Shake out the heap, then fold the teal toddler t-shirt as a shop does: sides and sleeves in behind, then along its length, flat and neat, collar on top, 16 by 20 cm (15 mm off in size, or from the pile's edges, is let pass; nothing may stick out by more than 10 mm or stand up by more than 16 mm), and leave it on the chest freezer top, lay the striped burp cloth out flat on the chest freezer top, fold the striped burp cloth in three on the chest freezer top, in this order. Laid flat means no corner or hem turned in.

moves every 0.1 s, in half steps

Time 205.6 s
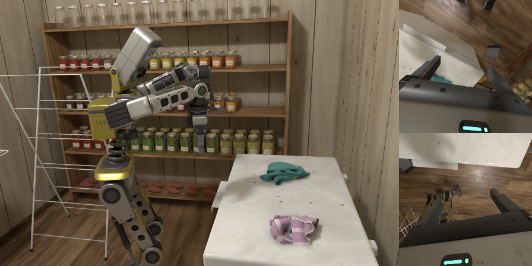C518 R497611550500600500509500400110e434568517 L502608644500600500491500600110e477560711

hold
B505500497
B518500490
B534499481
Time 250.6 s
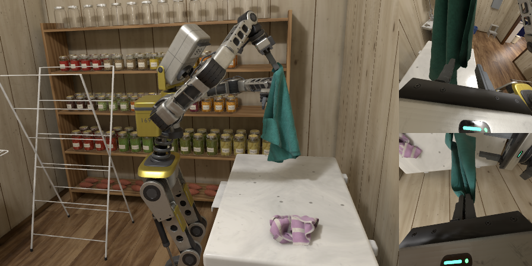C518 R576546594553585498504500600003e509542550 L573591614471531410405500530048e545584720

hold
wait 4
L494510484
L488520465499500501497e505502485
L482528457
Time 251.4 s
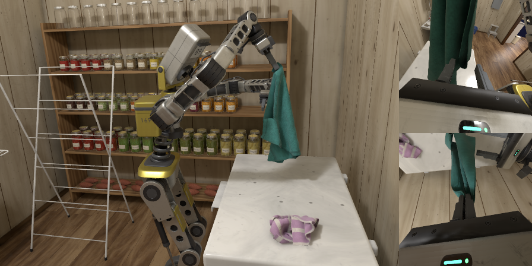C518 R576546594553585498504500600003e509542550 L572593610471531409405500530045e546584718

L485524460
L490514477
L496506493
L501502501500498500500
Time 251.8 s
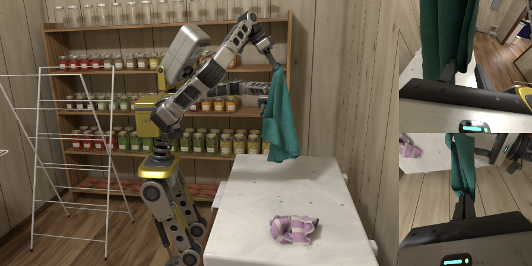C518 R576546594553585498504500600003e509542550 L570596605471531409405500530045e547585715

L501500501
hold
hold
hold
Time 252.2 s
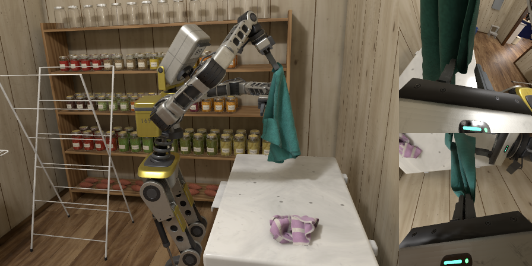C518 R576546594553585498504500600003e509542550 L570596605472531409404500529045e547585716

hold
hold
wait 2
L500500500500500500486
hold
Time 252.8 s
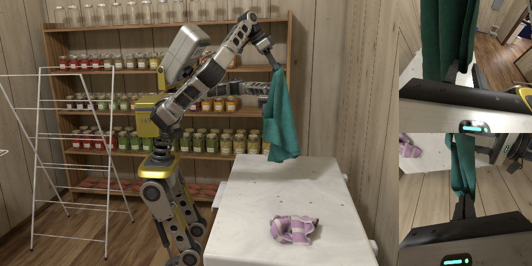C518 R576546594553585498504500600003e509542550 L570596605472531409404500529032e547585716

hold
hold
L500500500500500500484
hold
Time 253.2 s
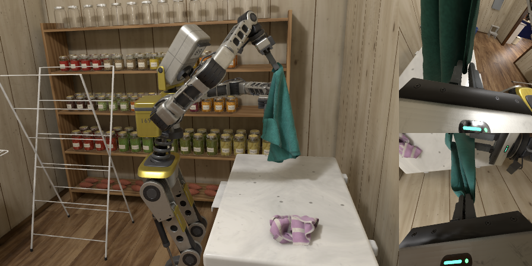C518 R576546594553585498504500600003e509542550 L570596605472531409404500529015e547585716

L500500500500500500493
L500500500500500500493
L500500500500500500495
hold
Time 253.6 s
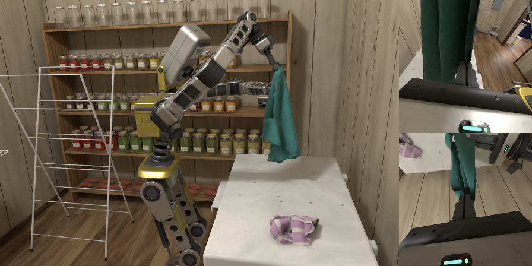C518 R576546594553585498504500600003e509542550 L570596605472531409404500529003e547585716

hold
hold
hold
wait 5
R488506492500492503500 L506484519514502495500
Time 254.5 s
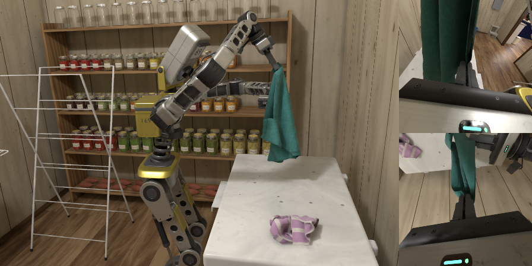C518 R576547594553585498503500600003e509542550 L570596605472532409405499530003e547585716

R478514485500486506500 L513468539530504489500
R471518480500482506500 L517456549538504485500
R471520480500482508500 L514458549539504487500
R473518482500482508500 L516458550539504487500
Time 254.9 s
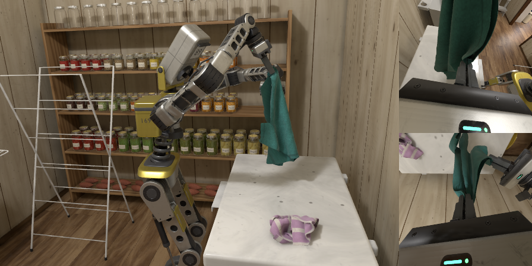C518 R570550590548587505490500600003e507545544 L574587616474557422405501532003e545571715

R473518482498482507500 L517460549538506485500
R471518483498480507500e480508469 L517458549536506486500
R471518483498480507500e473504470 L516458550537504488500
R473518482498482507500e477508472 L517456552539504487500
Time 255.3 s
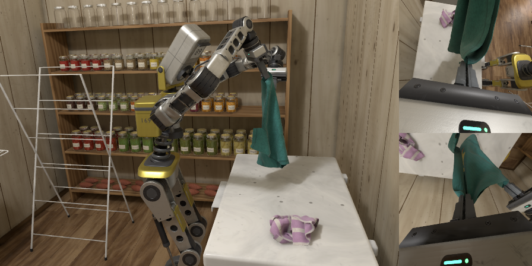C518 R565554587544589509478500598003e503548537 L577579625478576439407501536003e542558709

R474516483500484506500 L517460546538506485500
R478512490501490507500 L516470524531510480500
R483508499498496507500 L516486499524516476500
R486506502498500507500 L518492487521518476500
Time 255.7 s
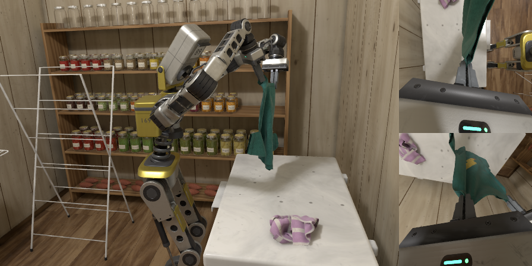C518 R560557585538592512471500596003e501550534 L581573630488591461411507545003e539549699

R487506504497502505500e490490501 L518492484521518476500
R486506502498504504500e487486501 L517490482521518473500
R484504503500504506500e489488499 L515490484521518473500
R484506503500502506500 L516490485521518473500
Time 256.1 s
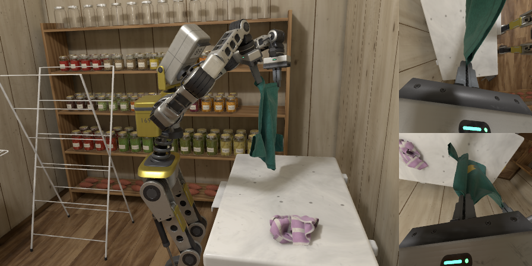C518 R557558586535593510473499596003e499547534 L584571627502597477420515557003e537546687

R487506504498502507500 L518490484520520474500
R486506502498502507500 L518488484520520474500
R486504502498502504500 L519488485523518474500
R486506502498502504500 L518486484523518474500
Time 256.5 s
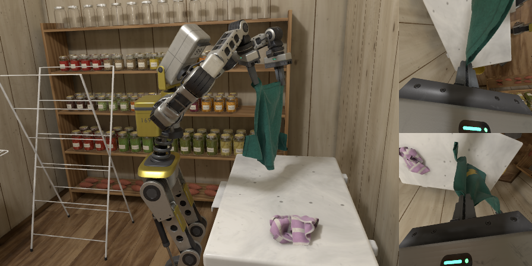C518 R554559586531595508475500597003e499547534 L588568624518598491432519571003e533543678

R484506503500504506500e491490502 L518486484521518473500
R486506505498502507500e487486504 L519486483521518473500
R486504505497502505500e489488502 L518486484520518474500
R486506502498502504500e493494501 L519486483520518474500
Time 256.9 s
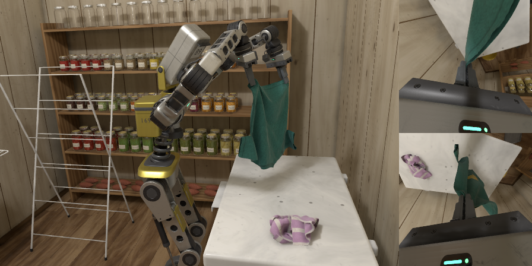C518 R550560587527596506477500597003e497545535 L592565620536593502446519582003e530542670

R486506502500504506500 L519488480520520474500
R490504504500508506500 L516492467511524477500
R494504505498512504500e495486507 L512496454503530479500
R495504507498514504500e488482508 L514500450498534483500
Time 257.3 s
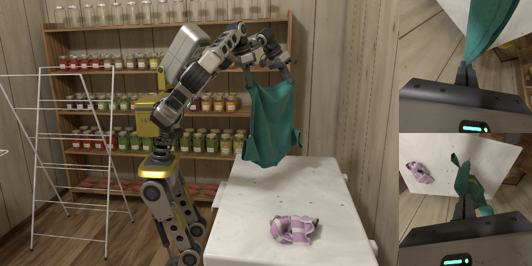C518 R549562588524597504484500599003e496543535 L595564612552586500466521592003e528541668

R494504505501516504500e491484508 L514500447497534484500
R496504504501516504500 L511500444498534483500
R496504504500516503500 L511500444497534481500
R494504505500516503500 L511500447497534481500
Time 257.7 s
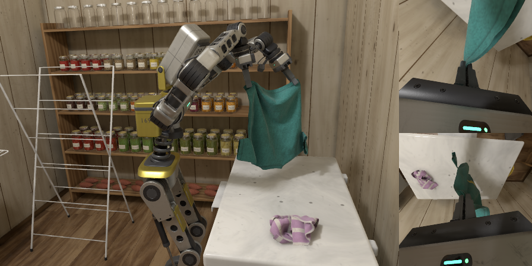C518 R547562589522598502495499600003e495541537 L598564601560578484492525596003e528542668

R494502505498516504500 L510500448498534483500
R496504504500516506500 L510500445498534483500
R496504504501516504500 L509500444498534483500
R496504504500516503500 L510498445497532481500
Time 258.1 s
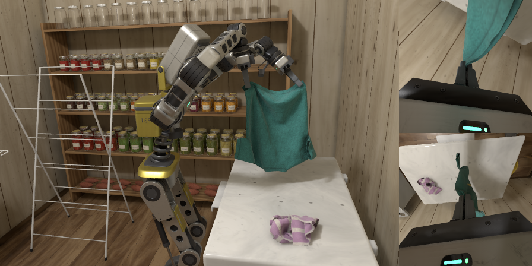C518 R546563590519598499507499600003e496540538 L600564589564570468519526595003e530544667

R494504505498516504500 L508500449497530484500
L504500469499520490500
L502500490499508496500
hold
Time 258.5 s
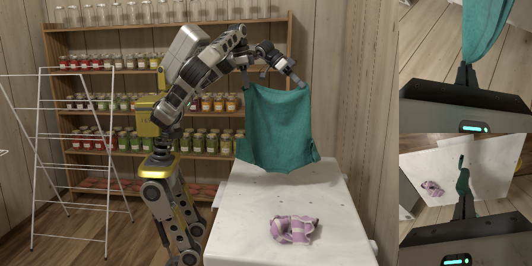C518 R546564590517599498513500599003e496539540 L601564584564566459532526591003e531547666

hold
hold
hold
hold
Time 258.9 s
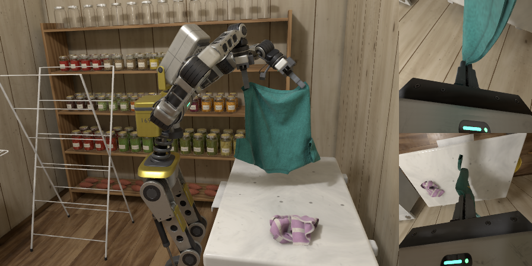C518 R546564590517598498512500599003e496539540 L601564584564566459532526591003e531547667

hold
hold
hold
hold
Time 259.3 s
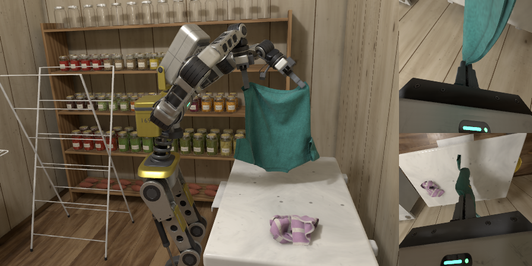C518 R546564590517598498512500599003e496539539 L601564584564566459532526591003e531546667

hold
hold
hold
hold
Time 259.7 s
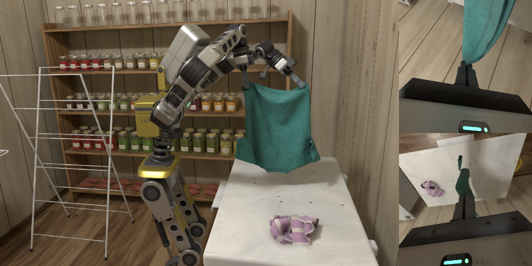C518 R546564590517598498512500599003e496539539 L601564584564566459532526591003e531546667

hold
hold
hold
hold
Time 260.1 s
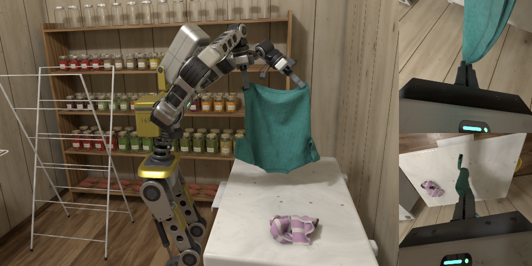C518 R546564590517598498512500599003e496539539 L601564584564566459532526591003e531546667

hold
hold
hold
hold
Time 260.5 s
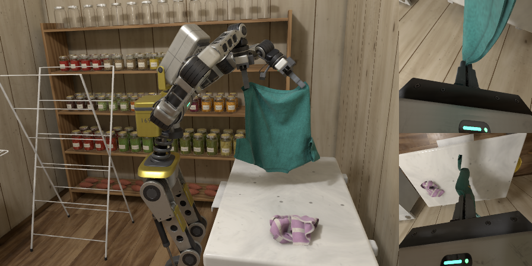C518 R546564590517598498512500599003e496539539 L601564584564566459532526591003e531546667

hold
hold
hold
hold
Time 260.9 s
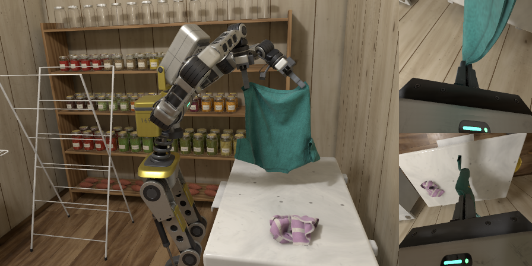C518 R546564590517598498512500599003e496539539 L601564584564566459532526591003e531546667

hold
hold
hold
hold
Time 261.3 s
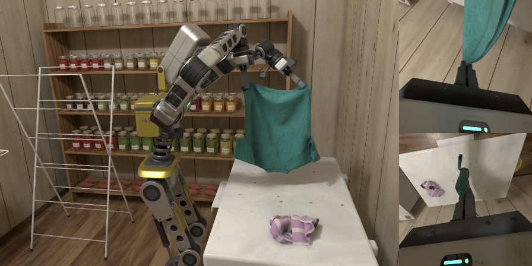C518 R546564590517598498512500599003e496539539 L601564584564566459532526591003e531546667

hold
hold
hold
hold
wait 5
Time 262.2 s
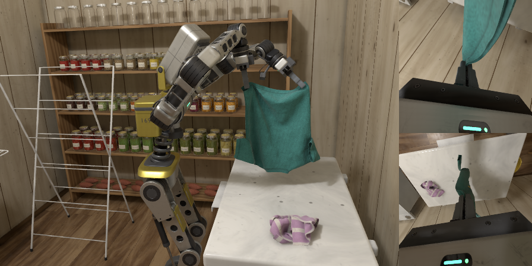C518 R546564590517598498512500599003e496539539 L601564584564566459532526591003e531546667

R485506492502506509500 L495502483497506494500
R467514484503512519500e485500489 L489504467496514490500
R459518478504512523500e477496489 L485506460494516487500e500496503
R463520485503512521500e482498489 L488508468492514488500
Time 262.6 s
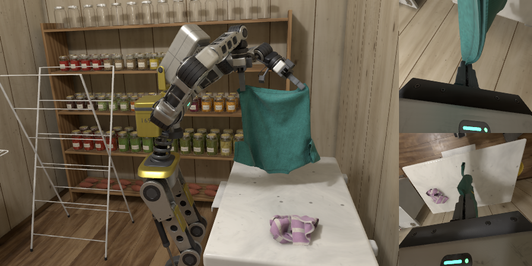C518 R540566588507600499518499598003e493539538 L599565578564561453540526588003e531547667

R482542522502508514500e507502502 L499534511496510493500
R503558548e523502514 L510556544
R505514514 L506514516
R493464466 L492464467
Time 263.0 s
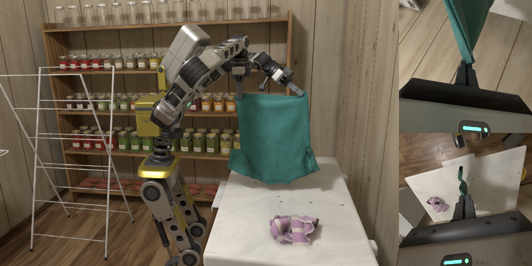C518 R539573592500600499522501598003e495539538 L600571582564558449544527586003e534546674

R494486484 L491488481
R504534531 L503536527
R506512519 L510512520
R496466471 L499464474
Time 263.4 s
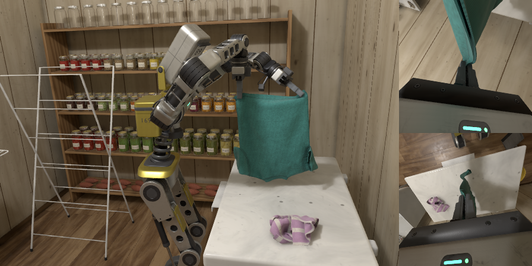C518 R539573593500600499522501598003e495540538 L600571582564558449544527586003e534546674

R494488481 L490488480
R503534527 L500536527
R506512519 L509512522
R496460469e478494490 L497460470
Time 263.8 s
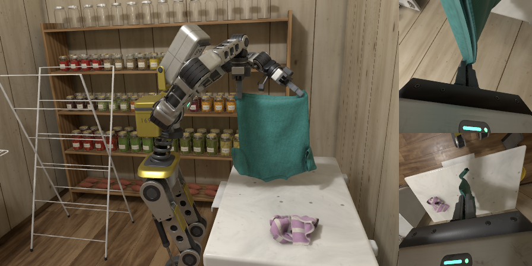C518 R539574592500600500522500598003e495540538 L599572582564558450544526586003e534546674

R486454448 L483456445
hold
R503498503 L504496504
L507498510497500500500
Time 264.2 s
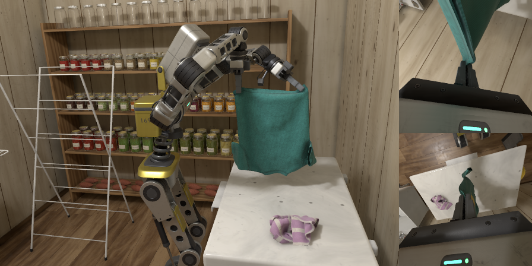C518 R537567586500600500522500598003e492539536 L598565576564558450544526586003e531547667

hold
hold
hold
hold
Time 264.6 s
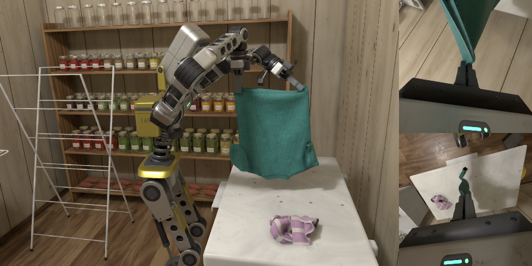C518 R537567586500600500522500598003e492539536 L598565575564558449544526586003e531547667

R501500501 L501500501
R501500501
hold
R501500501
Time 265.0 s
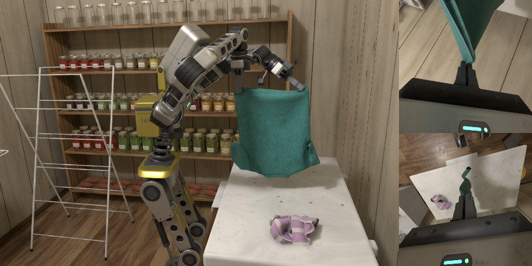C518 R537567586500600500522500598003e492539537 L598565576564558449544526586003e532547667

hold
hold
hold
hold
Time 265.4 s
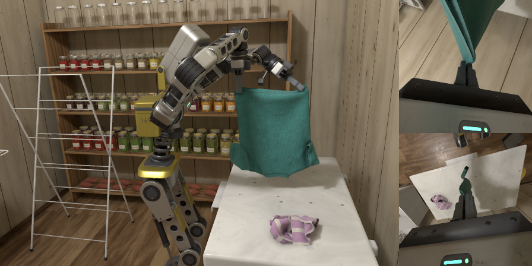C518 R538567586500600500522500598003e492539537 L598565576564558449544526586003e532547667

hold
hold
R505524517 L506524516510496505500
R512546535 L512548532518490511500
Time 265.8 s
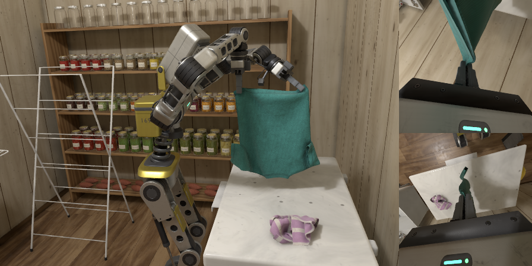C518 R538569588501600500522500598003e493539537 L598566577564560451543525587003e532547667

R515558543499500501500 L518560538521486511500
R515558543 L516560539521486511500
R513558547503500500500 L515560546521490514500
R516556553506500500500 L516558553518492517500
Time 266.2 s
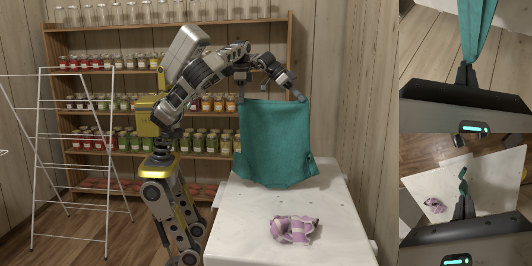C518 R541581597500600500521500598003e499541540 L602579585562571467533515593003e534550666

R517558558507500499500 L520558558515492516500
R517558558506502497500e528506526 L517560558515492516500
R515558556506502497500e528504528 L515560556518494517500
R515556556507500499500 L515558556518492517500
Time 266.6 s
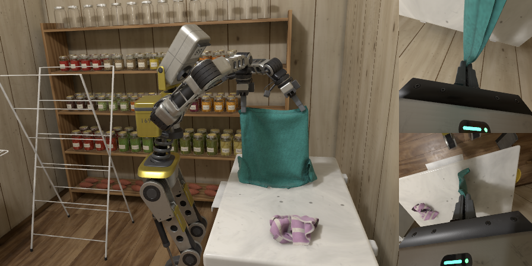C518 R545594609501600504522496598003e506542546 L605592597554582479527507596003e537554670

R515558556507500499500 L515558556516492515500
R515558556507500499500 L515556556513494515500
R513554553509500498500 L514554555509496510500
R513550550510500496500 L511550552505498506500e514506533
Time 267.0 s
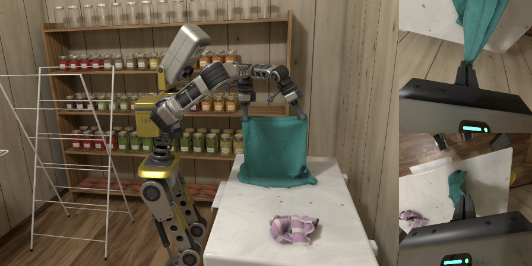C518 R548606621501600509521491597003e514546552 L609604609546588489522501598003e541559673

R512548549513500496500 L512548549503498503500
R512548549513500496500 L512546549501498504500
R512548549511500498500 L512550549501500504500
R512548549511500498500 L512548549501500504500
